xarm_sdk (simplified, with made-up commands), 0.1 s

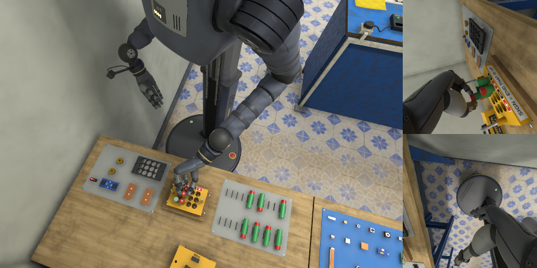R 175 -112 71, 9 92 -37, -8 -36 -93, 96, tips 15 -12 123, 21 106 124, 4 106 125, -13 107 122, -28 104 102. L 365 246 94, 69 51 -52, -58 81 2, 5, tips 16 -32 124, 16 -61 125, 7 -45 63, -10 -43 56, -22 -42 51. Base. Camera 424 392 847, -31 -30 -90, -68 73 -1
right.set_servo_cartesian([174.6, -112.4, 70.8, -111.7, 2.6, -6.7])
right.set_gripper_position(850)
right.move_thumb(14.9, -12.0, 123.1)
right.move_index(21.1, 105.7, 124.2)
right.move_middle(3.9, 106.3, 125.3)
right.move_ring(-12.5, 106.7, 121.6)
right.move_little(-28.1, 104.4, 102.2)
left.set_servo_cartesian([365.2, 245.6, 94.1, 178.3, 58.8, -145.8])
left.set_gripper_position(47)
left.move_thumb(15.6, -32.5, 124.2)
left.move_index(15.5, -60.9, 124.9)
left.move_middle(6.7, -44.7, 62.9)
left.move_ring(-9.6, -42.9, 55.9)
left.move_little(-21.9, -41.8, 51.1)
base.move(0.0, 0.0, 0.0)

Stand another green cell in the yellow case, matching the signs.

right.set_servo_cartesian([174.5, -112.4, 70.8, -111.7, 2.6, -6.7])
left.set_servo_cartesian([365.2, 245.6, 87.1, 178.3, 58.8, -145.8])
left.set_gripper_position(0)
left.move_thumb(16.4, -40.8, 121.8)
left.move_index(16.7, -52.6, 122.2)
left.move_middle(6.7, -44.2, 63.3)
left.move_ring(-9.8, -42.4, 56.0)
left.move_little(-21.3, -41.0, 51.8)
